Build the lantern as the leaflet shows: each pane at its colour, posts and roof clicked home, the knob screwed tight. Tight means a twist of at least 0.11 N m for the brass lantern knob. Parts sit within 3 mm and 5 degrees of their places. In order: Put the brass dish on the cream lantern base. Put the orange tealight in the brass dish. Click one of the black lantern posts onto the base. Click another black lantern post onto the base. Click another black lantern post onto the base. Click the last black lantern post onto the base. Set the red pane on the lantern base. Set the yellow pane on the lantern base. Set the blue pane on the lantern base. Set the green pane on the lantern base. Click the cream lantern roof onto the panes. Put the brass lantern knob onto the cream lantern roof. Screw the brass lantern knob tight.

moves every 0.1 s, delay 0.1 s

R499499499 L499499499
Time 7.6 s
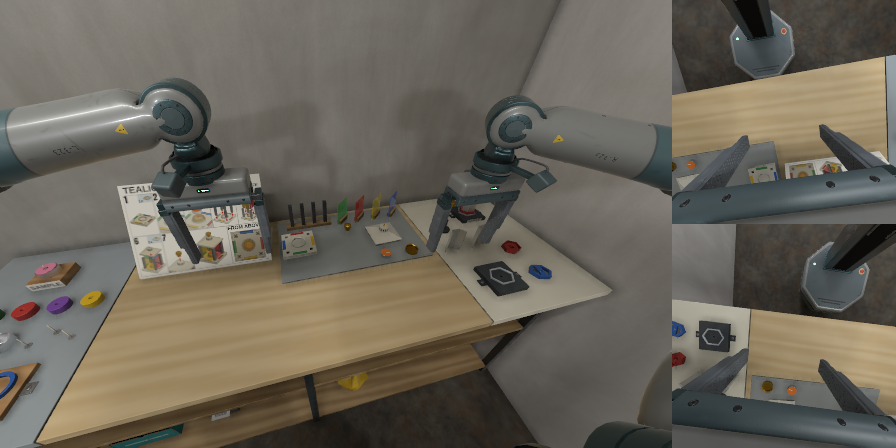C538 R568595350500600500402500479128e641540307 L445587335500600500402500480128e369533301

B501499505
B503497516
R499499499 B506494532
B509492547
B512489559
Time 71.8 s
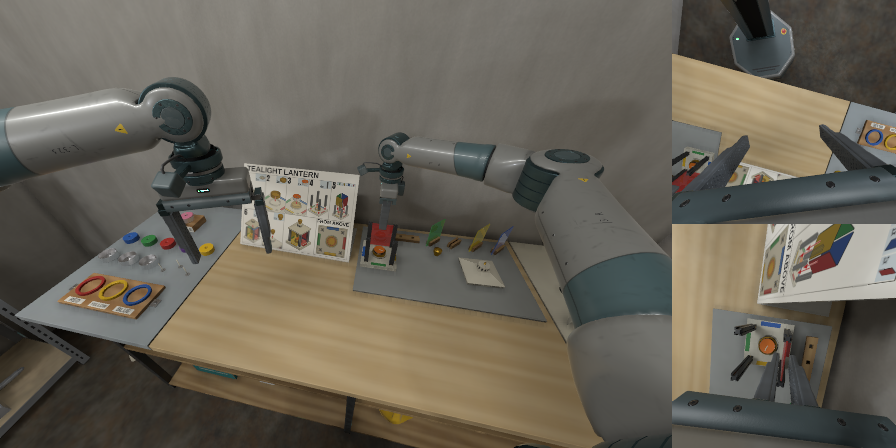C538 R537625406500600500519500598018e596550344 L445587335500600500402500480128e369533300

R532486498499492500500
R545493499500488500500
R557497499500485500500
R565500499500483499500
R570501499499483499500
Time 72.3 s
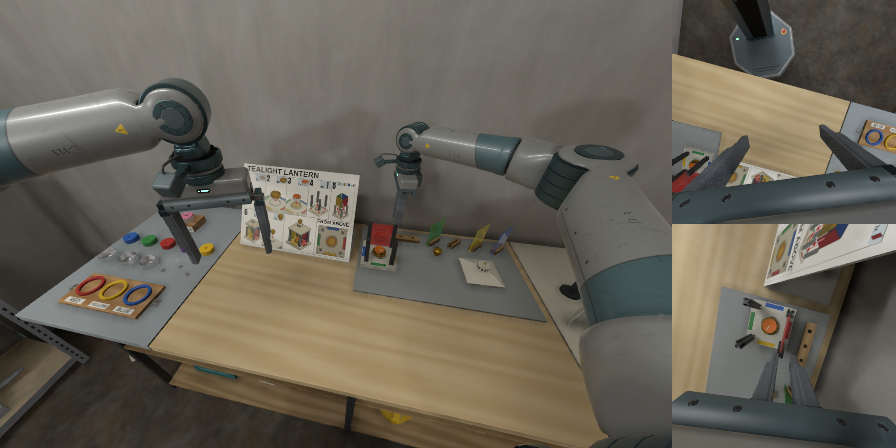C538 R553619406500600500505500600021e608548338 L445587335500600500402500480128e369533300

R571501499499482499500
R571501499499482500500
R571501499499482500503
R572501499499482499500e524503481
R572500499500482499500e521502484
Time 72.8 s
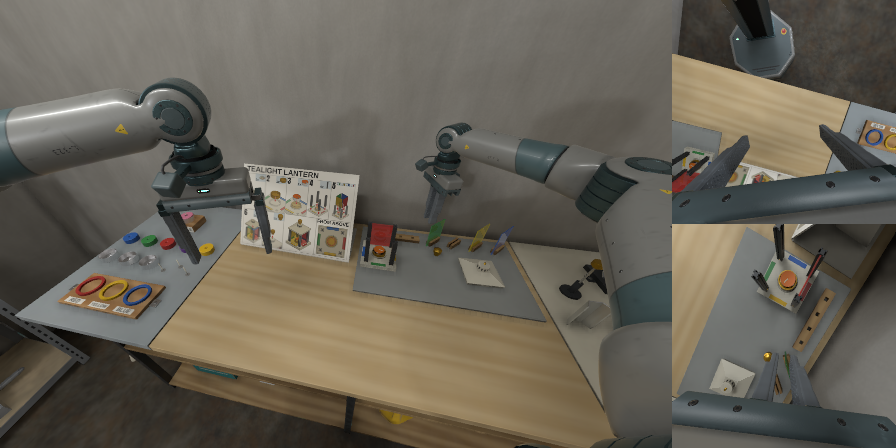C538 R579620407500600499482501598024e619550331 L445587335500600500402500480128e369533300

R571500498500482499500e518500486
R571500498500482499500
R569501499499482499500
R565501499499483499503
R556502498499485499500
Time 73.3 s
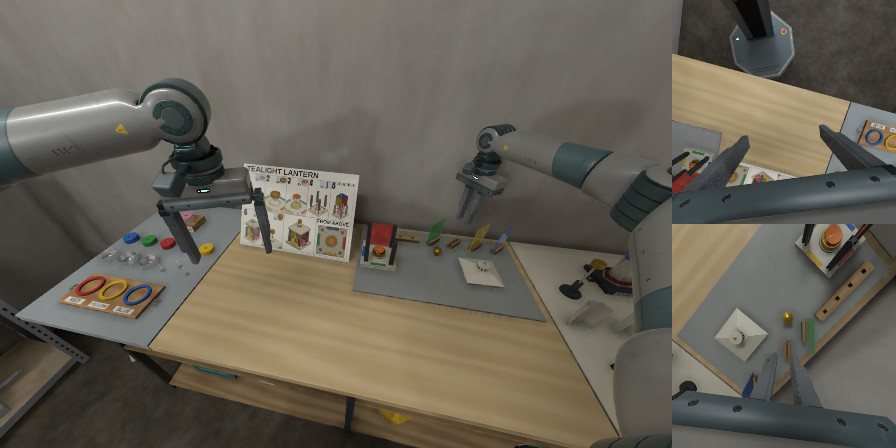C538 R607621407501600498458502591024e627551324 L445587335500600500402500480128e369533300

R544503498500488500500
R529506498500492500500
R516508499
R507507499
hold
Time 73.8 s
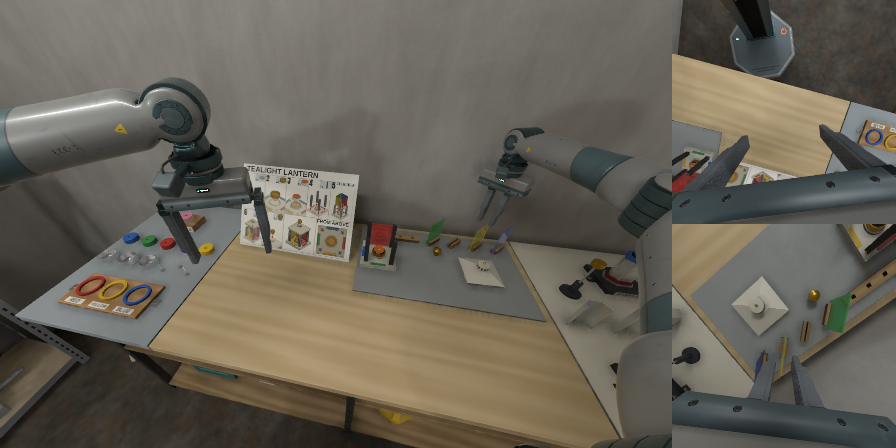C538 R624623407501600498445502583027e629552323 L445587335500600500402500480128e368533300

hold
hold
hold
R500503499
R500508500
R500516500
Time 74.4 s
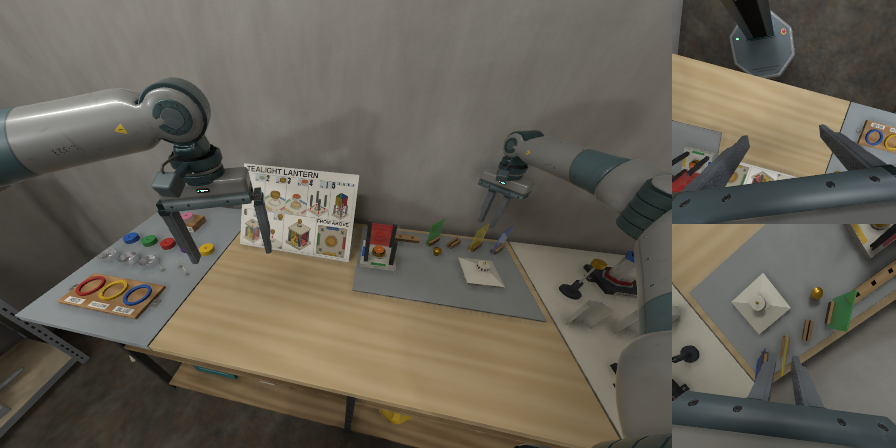C538 R625625407501600498445503583027e629553323 L445587335500600500402500480128e369533300

R499522500
R499522499501500499500
R499518499
R499511498
hold
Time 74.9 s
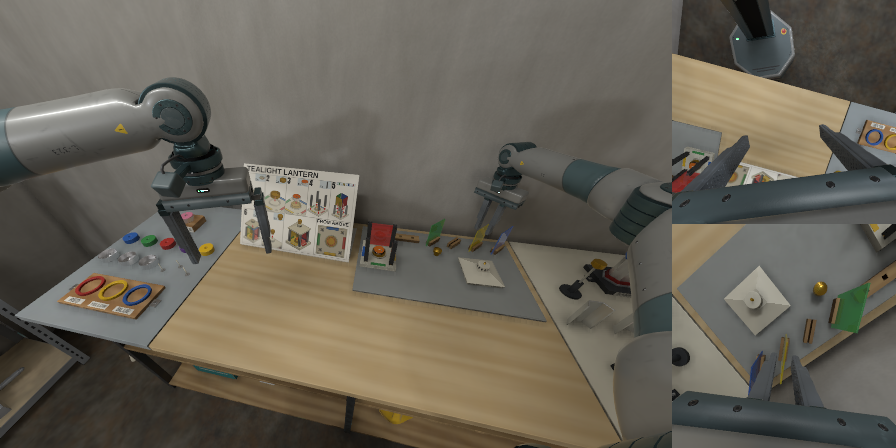C538 R625633407502600498445503583027e629556323 L445587335500600500402500480128e368533300

hold
R499498499500500500473
hold
R499498499
hold
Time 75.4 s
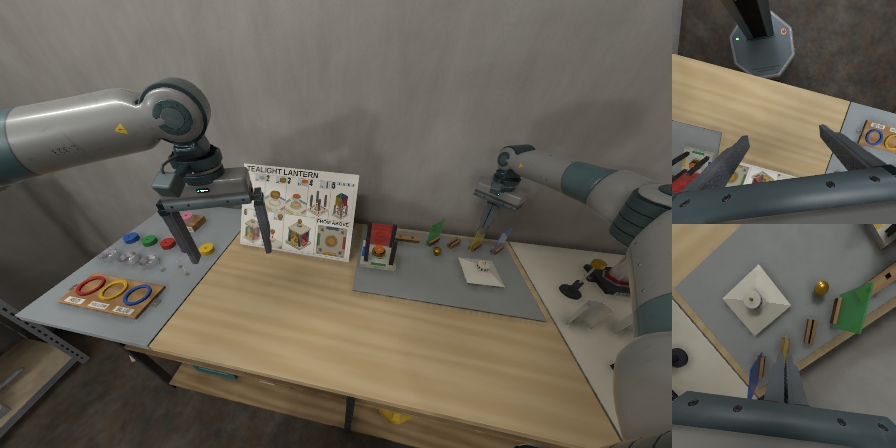C538 R625634407502600498445503583002e629557323 L445587335500600500402500480128e368533300

hold
R499493499
R499487499
R498476498
R496468498
R491466497500498500500
R483468496500495500500
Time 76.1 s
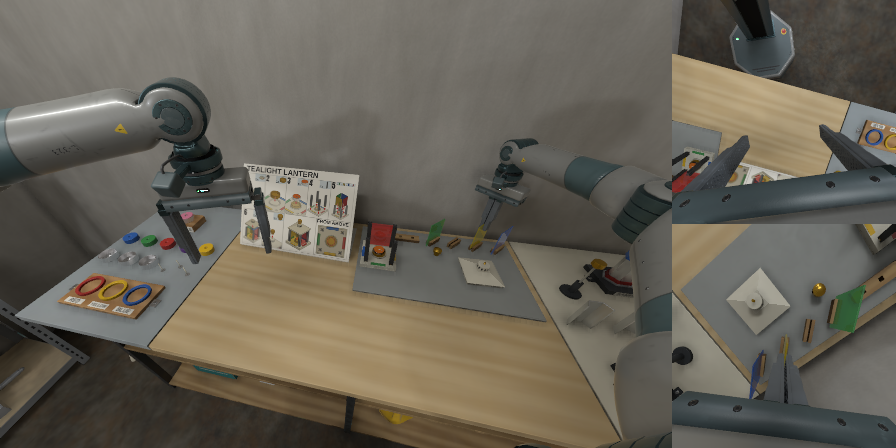C538 R625629407502600498445503583002e629555323 L445587335500600500402500480128e368533300

R470472493500491500500
R458474491500487501500
R446475489500484501500e496486502
R439474489500483501500e492488507
R435473488500482501500e489486509
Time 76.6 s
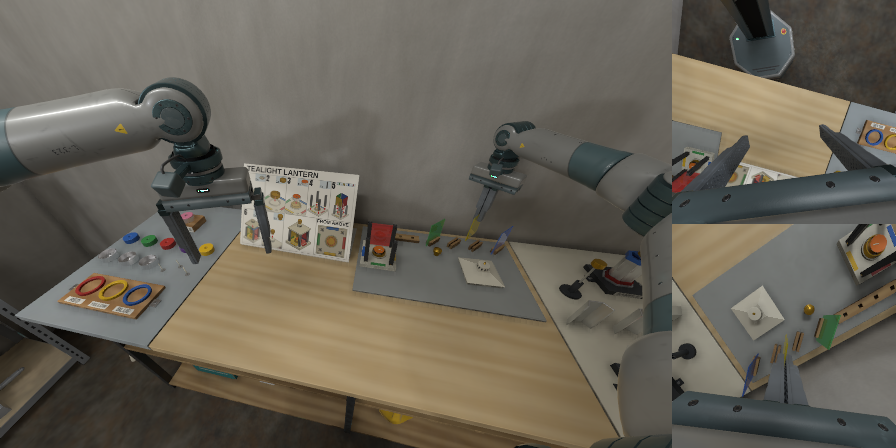C538 R613617405502600499434502576002e629550322 L445587335500600500402500480128e368533300

R434473488500481501500
R434475487500481501500
R433476487500481501500
R432478487500481501500
R431481487500481501500
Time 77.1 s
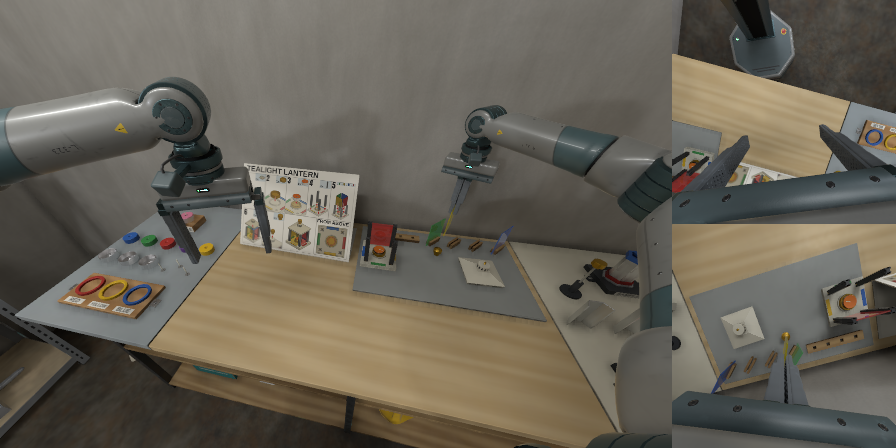C538 R587607401501600500417501556002e626545325 L445587335500600500402500480128e369533300

R431483487500481501500
R431485487500481501500
R434487488500482500500e468489521
R439489489500484500500
R450493490500487501500
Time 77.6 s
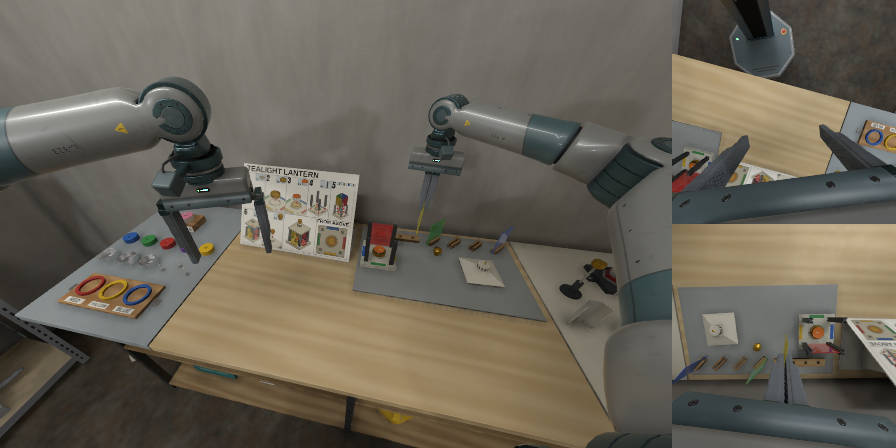C538 R560601397501600500406501533002e616542332 L445587335500600500402500480128e369533300

R462498492500490501500
R476504494500493501500
R487508496
hold
hold
